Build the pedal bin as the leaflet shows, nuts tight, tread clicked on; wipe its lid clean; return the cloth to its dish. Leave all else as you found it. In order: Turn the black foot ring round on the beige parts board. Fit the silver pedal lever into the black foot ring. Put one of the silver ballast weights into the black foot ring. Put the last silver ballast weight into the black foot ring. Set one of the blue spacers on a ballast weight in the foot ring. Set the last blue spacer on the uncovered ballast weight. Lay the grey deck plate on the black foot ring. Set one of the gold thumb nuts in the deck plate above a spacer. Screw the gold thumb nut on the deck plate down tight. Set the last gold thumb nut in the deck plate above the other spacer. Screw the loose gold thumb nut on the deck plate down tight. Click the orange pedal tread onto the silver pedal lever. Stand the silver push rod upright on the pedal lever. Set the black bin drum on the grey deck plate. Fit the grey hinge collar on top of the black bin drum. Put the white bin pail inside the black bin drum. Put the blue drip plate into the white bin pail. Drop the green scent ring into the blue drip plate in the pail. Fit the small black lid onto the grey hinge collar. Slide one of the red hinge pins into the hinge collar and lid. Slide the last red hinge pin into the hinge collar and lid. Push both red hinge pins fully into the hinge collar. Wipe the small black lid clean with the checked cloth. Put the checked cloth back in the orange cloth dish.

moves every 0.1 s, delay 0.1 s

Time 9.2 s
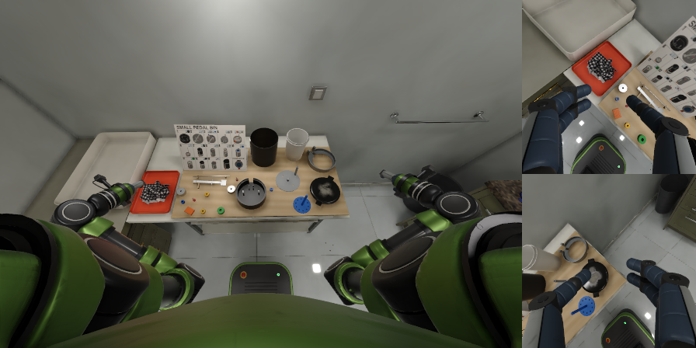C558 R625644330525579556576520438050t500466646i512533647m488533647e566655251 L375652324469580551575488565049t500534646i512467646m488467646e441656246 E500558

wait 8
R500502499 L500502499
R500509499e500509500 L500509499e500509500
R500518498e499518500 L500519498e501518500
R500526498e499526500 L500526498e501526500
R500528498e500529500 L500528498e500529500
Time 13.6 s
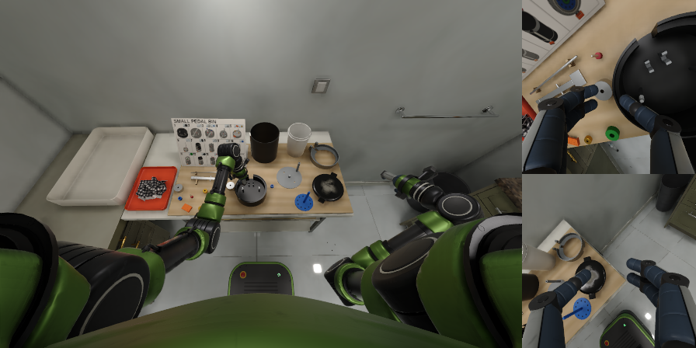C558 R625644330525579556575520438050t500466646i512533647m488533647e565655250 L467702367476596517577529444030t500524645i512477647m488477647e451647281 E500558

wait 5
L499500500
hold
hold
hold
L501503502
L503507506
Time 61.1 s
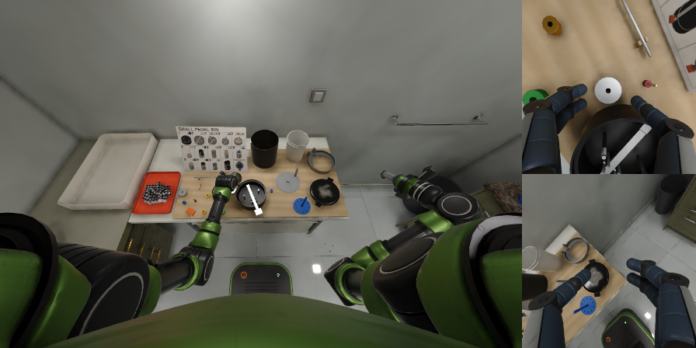C558 R625644330525579556576520438050t500466646i512533647m488533647e566655250 L458727367478597514556500583062t500540645i512461646m488461646e447654260 E500558

L498521500
L499514499
L499507499
hold
hold
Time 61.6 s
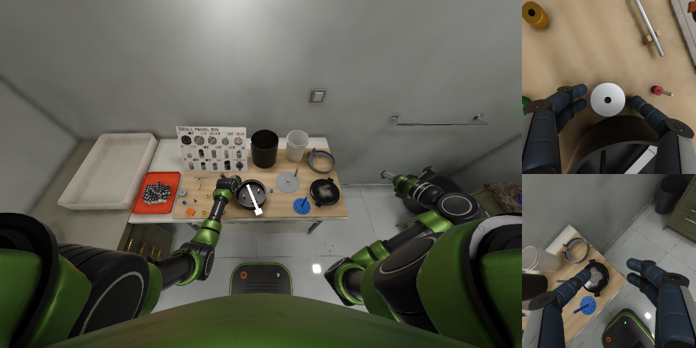C558 R625644330525579556576520438050t500466646i512533647m488533647e566655250 L457734367478597514556500583062t500540645i512461646m488461646e448654263 E500558

hold
Lt500496500i500504500m500504500
Lt500495500i500505500m500505500
Lt500495500
Lt500495500i500505500m500505500
Lt500495500i500505500m500505500
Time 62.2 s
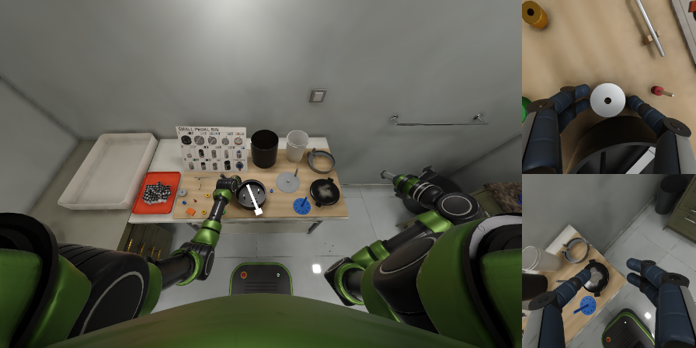C558 R625644330525579556576520438050t500466646i512533647m488533647e566655250 L457735367478597514556500583053t500536646i512466646m488465646e448654263 E500558

Lt500495500i500505500m500505500
Lt500495500i500505500m500505500
Lt500495500i500505500m500505500
Lt500495500i500505500m500500501
Lt500492498i500505499m500505499
Lt500484495i500511497m500512497
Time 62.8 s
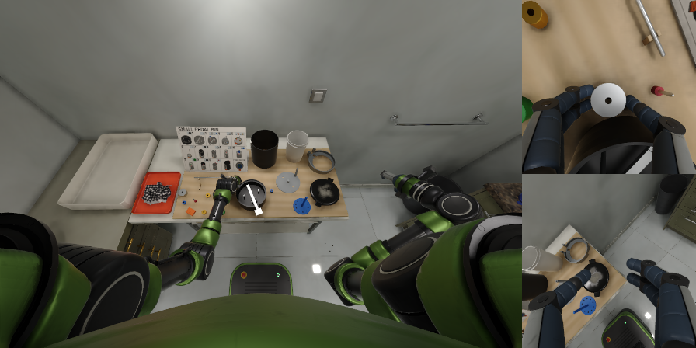C558 R625644330525579556576520438050t500466646i512533647m488533647e566655250 L457735367478597514556500583042t500530646i512471647m488470647e448654263 E500558

Lt500478492i500517495m500518495
hold
Lt500479493i500518495m500518495
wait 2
L499492499
L500485499501501499500
L500474503501505499500
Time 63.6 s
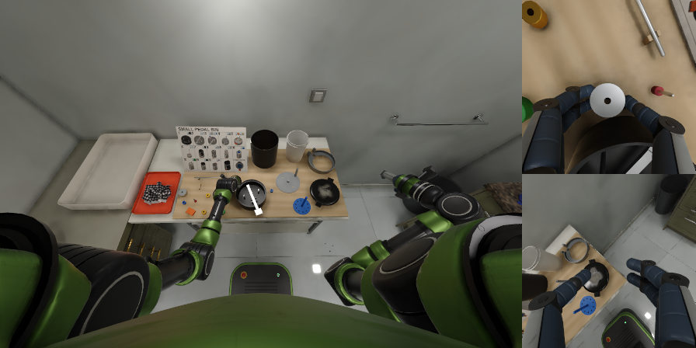C558 R625644330525579556576520438050t500466646i512533647m488533647e566655250 L457734367478597514556501583039t500527645i512472647m488471646e448654263 E500558

L501466508501510500500
L502460516500520500500
L504458524500530500500
L506458530500537500500
L507459532501541500500
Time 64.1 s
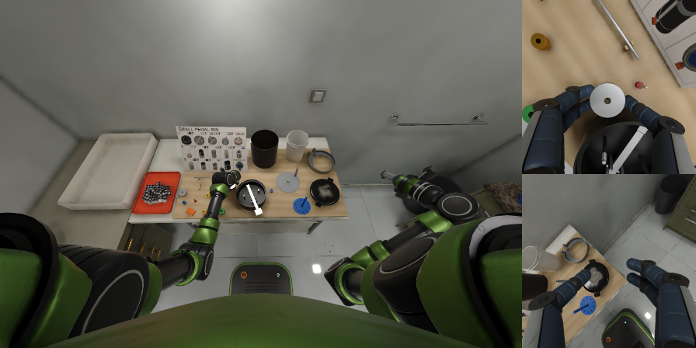C558 R625644330525579556576520438050t500466646i512533647m488533647e566655250 L457723372481597518569500572039t500527645i512472647m488471646e447653264 E500558

L512462529501543500500
L517466524501543499500
L526474514500543499500
L533481506500543500500
L539489495500543500500
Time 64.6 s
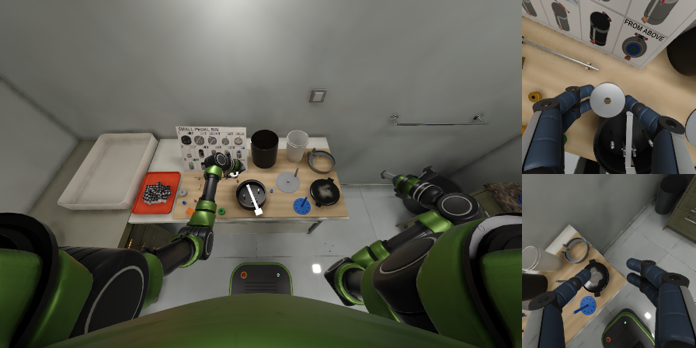C558 R625644330525579556576520438050t500466646i512533647m488533647e566655250 L463709382494596526597500524039t500527645i512472647m488471646e446649277 E500558

L542495488500543500500
L541501479500543499500
L538505472500543499500
L533509465500543499500
R499499498 L528511459500542500500
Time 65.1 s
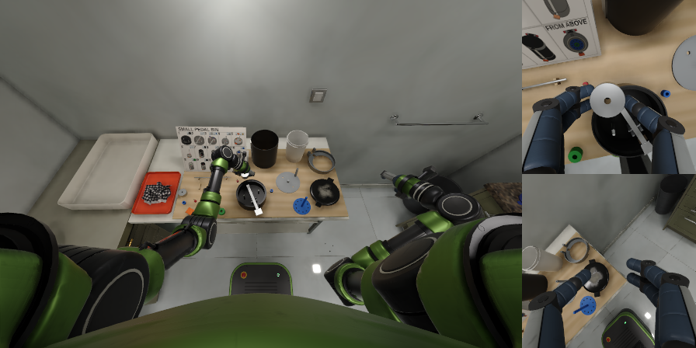C558 R625644330525579556575520438050t500466646i512533647m488533647e566655250 L479708378509596525594500467039t500527645i512472647m488471646e449646284 E500558

L523512458500540500500
L520512460500537500500
L516510467499530500500
L512507475499522500500
L507503484499514500500
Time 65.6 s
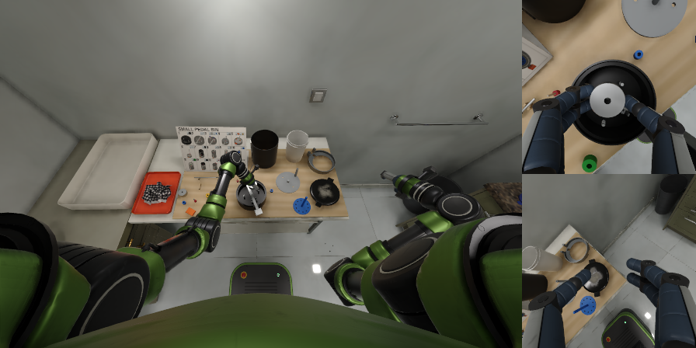C558 R625644330525579556576520438050t500466646i512533647m488533647e566655250 L489713363520596518565501424039t500527645i512472647m488471646e452647282 E500558

hold
L500499496
hold
hold
hold
L501500500
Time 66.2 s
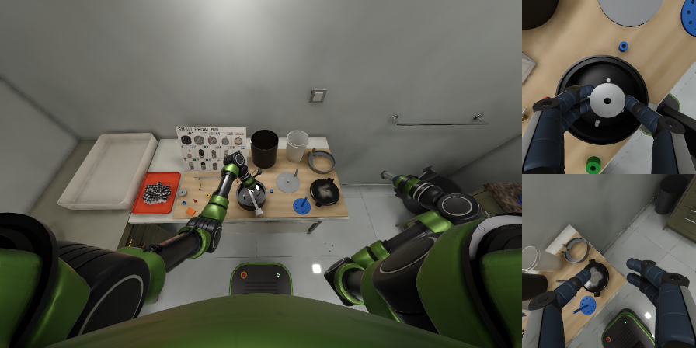C558 R625644330525579556576520438050t500466646i512533647m488533647e566655250 L491714359522597514555500416039t500527645i512472647m488471646e452647282 E500558

L503501501501500500500
L504502502
L504503502502500499500
L505503502
L505503502
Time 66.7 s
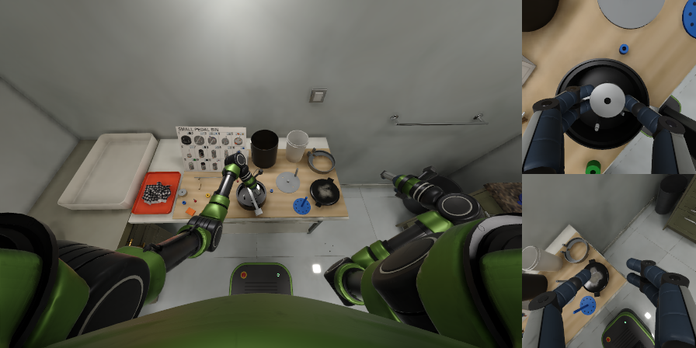C558 R625644330525579556576520438050t500466646i512533647m488533647e565655250 L492715360522596515555501416039t500527645i512472647m488471646e453647283 E500558

L505503502502500500500
L504503502
L504503501
L504503501501500500500
L505503502
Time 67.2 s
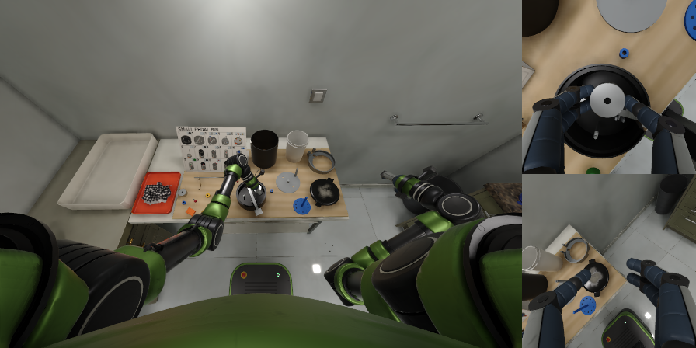C558 R625644330525579556576520438050t500466646i512533647m488533647e565655250 L494717361522596517555502416039t500527645i512472647m488471646e454646284 E500558

L505503502502500500500
L504504502
L502505500
L500506499
L499506499
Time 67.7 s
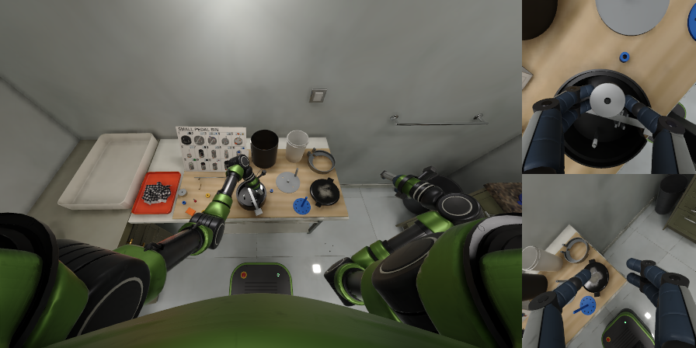C558 R625644330525579556576520438050t500466646i512533647m488533647e565655250 L496720362522596519555504416039t500527645i512472647m488471646e455646285 E500558

L499506499
L499506499
L499506499
L499506499
L499506499
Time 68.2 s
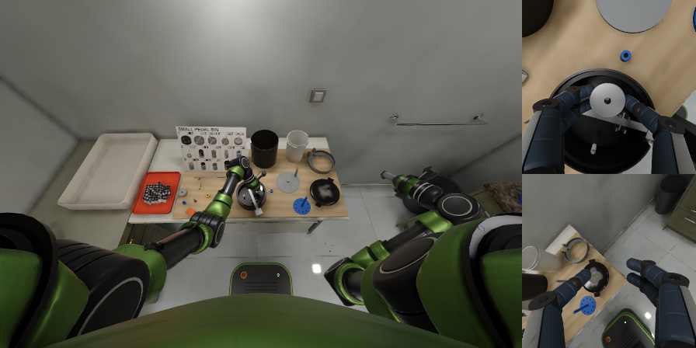C558 R625644330525579556576520438050t500466646i512533647m488533647e565655250 L496723363522596519555504416039t500527645i512472647m488471646e455645285 E500558

L499506498
L499498498
hold
L499498499
hold
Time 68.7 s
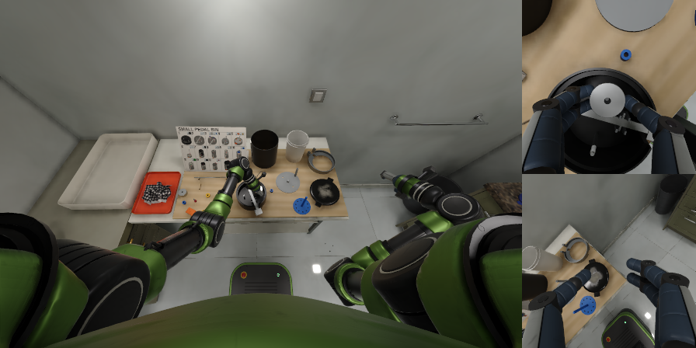C558 R625644330525579556575520438050t500466646i512533647m488533647e565655250 L496723363522596519555504416038t500527645i512472647m488471646e455645286 E500558

hold
hold
hold
L499499499
L499500499
L499501499
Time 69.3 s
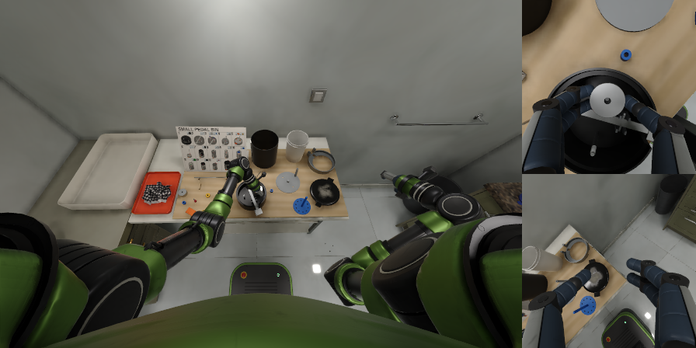C558 R625644330525579556576520438050t500466646i512533647m488533647e565655250 L496723363522596519555504416038t500527645i512472647m488471646e455645286 E500558

L499502499t500481494i500519494m500519495
L499502499
L499502499
L500502499
L500502499
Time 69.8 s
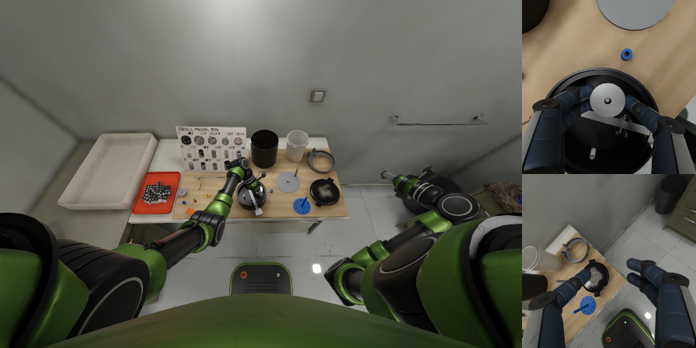C558 R625644330525579556576520438050t500466646i512533647m488533647e565655250 L496725363522596519555504416038t500527645i512472646m488472646e455645286 E500558

L500502499
L499502499
L499502499
L499502499
L499502499
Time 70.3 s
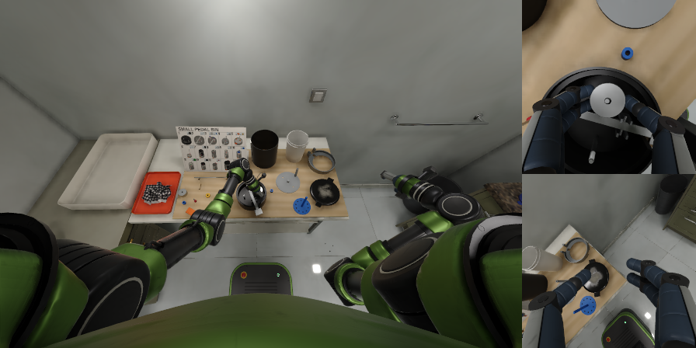C558 R625644330525579556576520438050t500466646i512533647m488533647e566655250 L496726363522596519555504416038t500527645i512472646m488472646e455644287 E500558

hold
L500502498
L500502498
L500502498
L499502499
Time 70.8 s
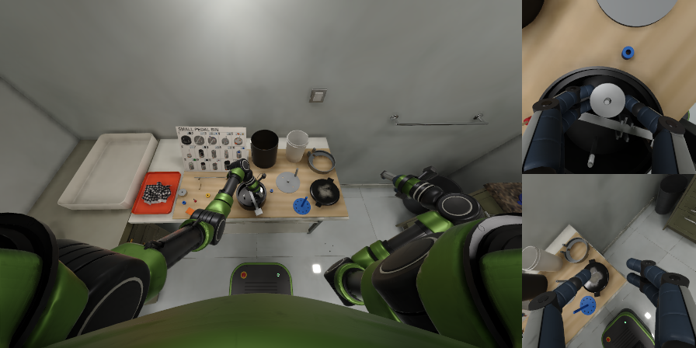C558 R625644330525579556576520438050t500466646i512533647m488533647e566655250 L496728363522596519555504416038t500527645i512472646m488472646e455644287 E500558

L499502499
L499502499
L500502499
L500502499
L499502498
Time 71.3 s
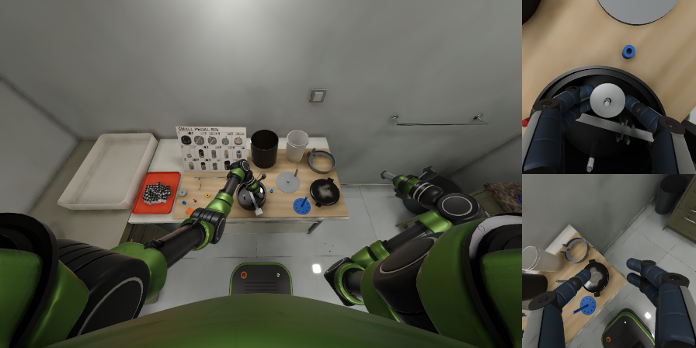C558 R625644330525579556576520438050t500466646i512533647m488533647e565655250 L496729363522596519555504416038t500527645i512472646m488472646e456644288 E500558

L499502498
L499502498
L500502499
L500502499
hold
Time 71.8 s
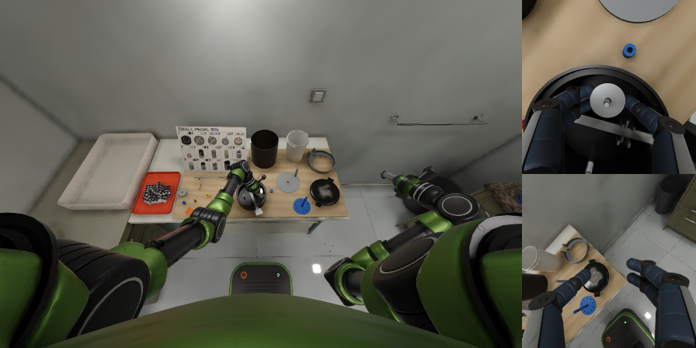C558 R625644329525579556576520438050t500466646i512533647m488533647e565655250 L496731362522596519555504416038t500527645i512472646m488472646e456643289 E500558

L499501499
L499501499
L499502499
L500502499
L500502499
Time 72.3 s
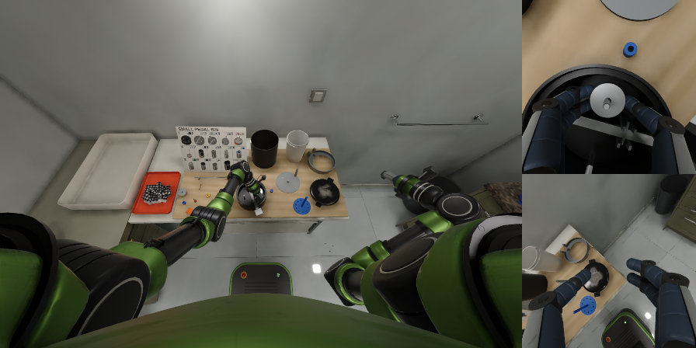C558 R625644330525579556576520438050t500466646i512533647m488533647e565655250 L496732363522596519555504416038t500527645i512472646m488472646e456643290 E500558

L500502499
L499502498
L499502498
L499502498
L499502499
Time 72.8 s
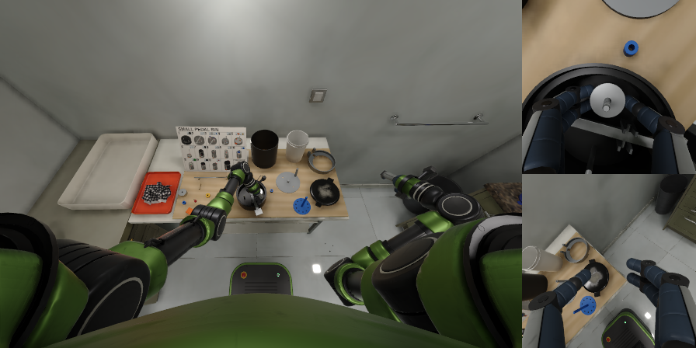C558 R625644330525579556576520438050t500466646i512533647m488533647e566655250 L496733363522596519555504416038t500527645i512472646m488472646e456642290 E500558

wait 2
L499501498
L499500498
L499499499
hold
L500498498
L500497497
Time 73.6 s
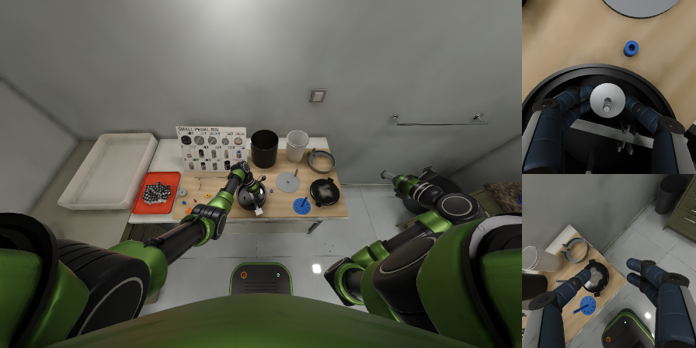C558 R625644330525579556576520438050t500466646i512533647m488533647e565655250 L496733363522596518555503416038t500527645i512472646m488472646e456642291 E500558

L499498498
L498497499
hold
L498499499
hold
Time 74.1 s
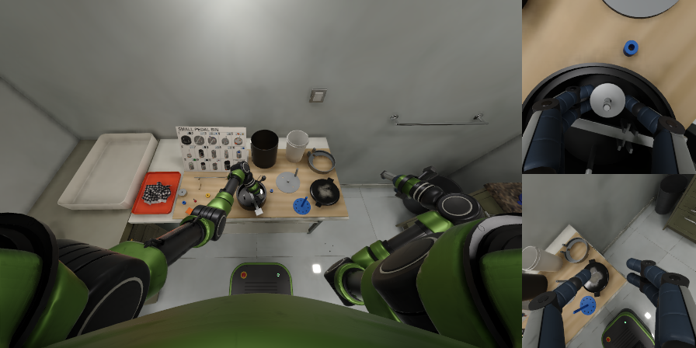C558 R625644330525579556576520438050t500466646i512533647m488533647e565655250 L496733362522596519555504416038t500527645i512472646m488472646e456642290 E500558

L499501499
L499502499
hold
hold
L498500498
L498499499
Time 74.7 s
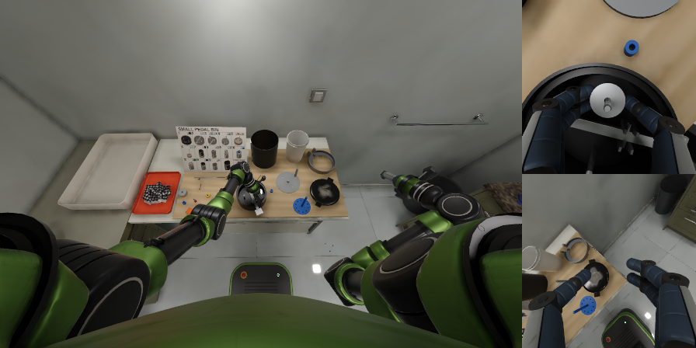C558 R625644330525579556576520438050t500466646i512533647m488533647e565655250 L496733363522596519555503416038t500527645i512472646m488472646e456642291 E500558

L499498500
hold
L500497501
L500498501
L501497501
L502497500
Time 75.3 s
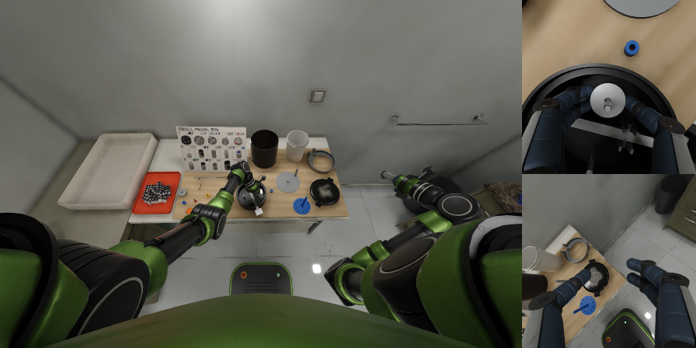C558 R625644330525579556576520438050t500466646i512533647m488533647e565655250 L496733363522596518555503416039t500528645i512472646m488472646e456642291 E500558

hold
L501499499
L501500499
L500501499
L500502499
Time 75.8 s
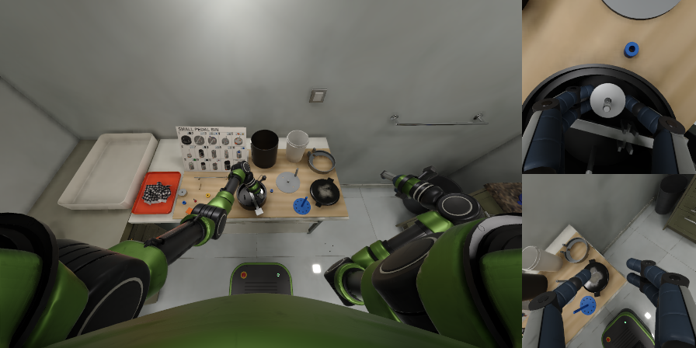C558 R625644330525579556576520438050t500466646i512533647m488533647e566655250 L497733363522596519555504416038t500528645i512472646m488472646e457642291 E500558

L500502499
L500503499
L499503498
L499502498
L499501498
hold
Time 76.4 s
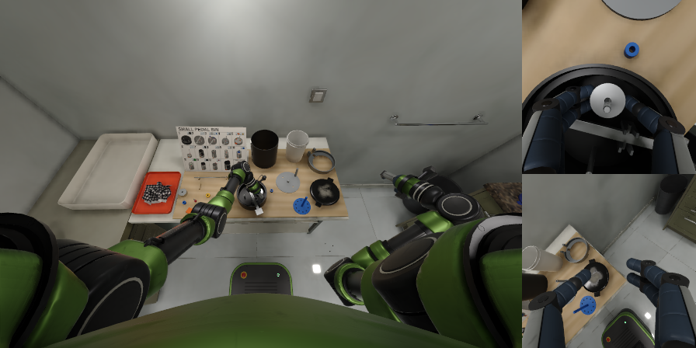C558 R625644330525579556576520438050t500466646i512533647m488533647e566655250 L497733364522596519555503416038t500527645i512472646m488472646e457641293 E500558

hold
L499500498
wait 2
L499500497
L499499496
L500499496
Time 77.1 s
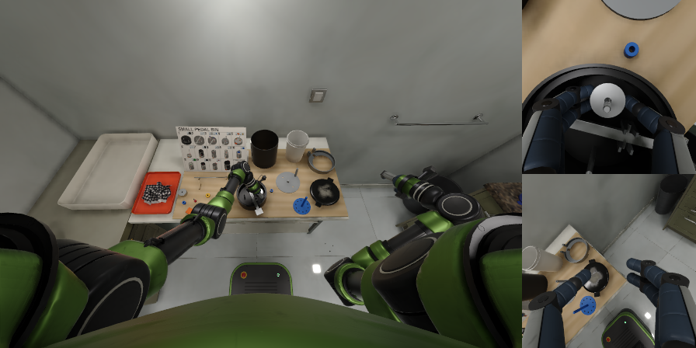C558 R625644330525579556576520438050t500466646i512533647m488533647e565655250 L497733363522596519555503416038t500527645i512472646m488472646e456641292 E500558

L499498495
hold
hold
L498497496
L498498498
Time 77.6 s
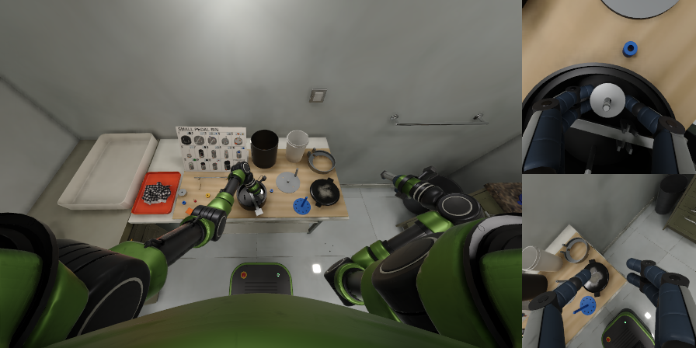C558 R625644329525579556576520438050t500466646i512533647m488533647e565655250 L497733362522596519555504416038t500527645i512472646m488472646e456642290 E500558

L498499499
L499500500
L499501499
L499502499
hold
